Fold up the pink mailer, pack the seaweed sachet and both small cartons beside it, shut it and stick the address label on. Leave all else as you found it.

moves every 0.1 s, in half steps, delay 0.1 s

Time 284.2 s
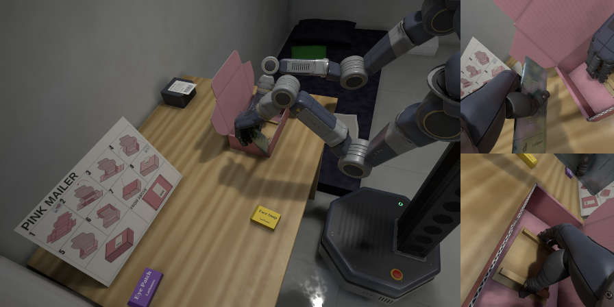C549 R508706459498600499451498413096t515488623i521602625m504603625r488600622l472598605e593666476 L495675416493599488592502460000t538442617i519450625m505461621r488453621l472451610e574676386

R501442502
R504434505t499515503i500492502r500497500
R510428509
R518428512 L503500503500502500500
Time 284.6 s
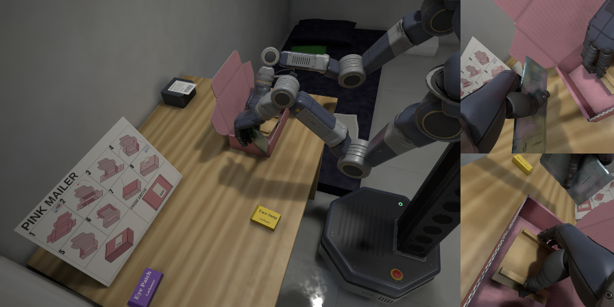C549 R508695459498600500451499413096t515489624i521603625m504604625r488601622l472598605e592664477 L495675416493599488592502460000t538442617i519450625m505461621r488453621l472451610e574676386

R541448515 L506500519500514504500
R570472518 L510500535502528510500
R590488519 L513500542503532512500
R599494520 L515502541501534513500
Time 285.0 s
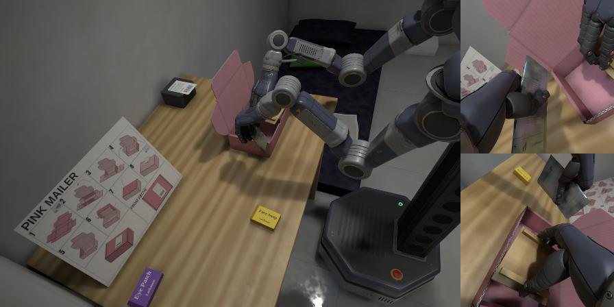C549 R517684462498600500451499413096t515489623i521602625m504604625r488601621l472598605e595666479 L495675420488599490586505450000t538442617i519450625m505461621r488453621l472451610e575676385

R602498521 L513502542501534513500
R602500521 L511502543503534512500
R600502521 L511502541502534510500
R597508520 L511502541502532510500
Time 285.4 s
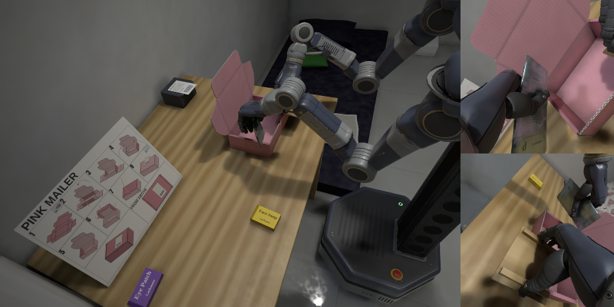C549 R539683467498600500451499413096t515489623i521602625m504604625r488601621l472598605e610675478 L498676430477597495570513429000t538442617i519450625m505461621r488453621l472451610e577678383

R587534516 L514508548501532513500
R571562514 L515512557500532515500
R545574509 L516514558498532516500
R521570504 L515514557497532514500
